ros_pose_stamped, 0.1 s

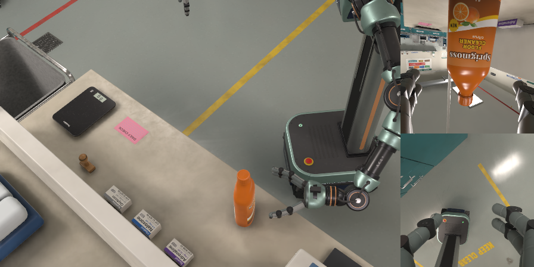R 673 -94 275, 3 -2 -100, 17 -99 2, 69, tips 0 -44 145, 12 43 146, -12 43 146. L 426 705 157, 98 -19 -4, 19 98 -4, 126, tips 0 75 146, 12 -74 147, -12 -74 146. Camera 562 1378 1378, 5 -60 -80, -99 4 -10
right_pose: {position: {x: 0.6729, y: -0.0936, z: 0.2752}, orientation: {x: 0.996, y: 0.084, z: 0.012, w: 0.009}}
right_gripper: {position: 0.0694}
right_thumb: {thumb_x: 0.0000, thumb_y: -0.0437, thumb_z: 0.1453}
right_index: {index_x: 0.0115, index_y: 0.0427, index_z: 0.1463}
right_middle: {middle_x: -0.0115, middle_y: 0.0429, middle_z: 0.1464}
left_pose: {position: {x: 0.4258, y: 0.7048, z: 0.1570}, orientation: {x: 0.055, y: 0.719, z: -0.078, w: 0.688}}
left_gripper: {position: 0.1261}
left_thumb: {thumb_x: 0.0000, thumb_y: 0.0750, thumb_z: 0.1456}
left_index: {index_x: 0.0115, index_y: -0.0743, index_z: 0.1468}
left_middle: {middle_x: -0.0115, middle_y: -0.0738, middle_z: 0.1464}

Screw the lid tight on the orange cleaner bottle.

finished: true
